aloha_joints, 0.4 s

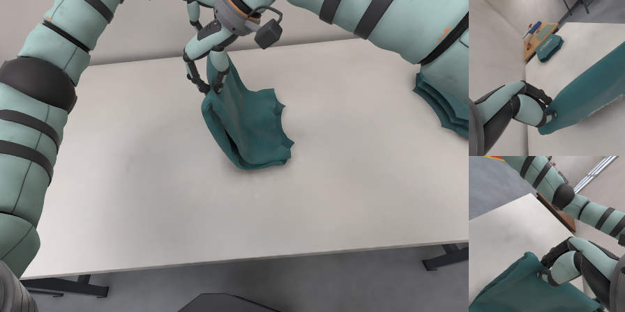R joints 111 16 -62 64 134 -83 -6, 482 183 1018, -1 0 -100, -19 98 0, 3, tips 11 29 104, 18 44 105, 5 46 105. L joints 84 55 -32 64 125 -105 -1, 650 251 1018, 0 0 -100, -51 86 0, 2, tips 15 -34 103, 21 -48 105, 3 -49 105. Torso joints 165. Base. Head 18 42. Camera 191 28 1268, 53 23 -81, 30 -95 -7
[1.466, 0.965, -0.552, 1.123, 2.186, -1.835, -0.020, 0.02, 0.015, -0.034, 0.103, 0.021, -0.048, 0.105, 0.003, -0.049, 0.105, 1.939, 0.286, -1.086, 1.121, 2.330, -1.450, -0.106, 0.04, 0.011, 0.029, 0.104, 0.018, 0.044, 0.105, 0.005, 0.046, 0.105, 0.165, 0.000, 0.000, 0.000, 0.315, 0.733]

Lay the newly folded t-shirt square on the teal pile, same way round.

[1.475, 0.954, -0.559, 1.114, 2.179, -1.836, -0.018, 0.00, 0.017, -0.059, 0.090, 0.016, -0.030, 0.097, 0.003, -0.039, 0.100, 1.932, 0.298, -1.083, 1.129, 2.333, -1.451, -0.110, 0.00, 0.016, 0.057, 0.090, 0.016, 0.026, 0.096, 0.004, 0.036, 0.100, 0.166, 0.007, -0.017, 0.000, 0.315, 0.733]
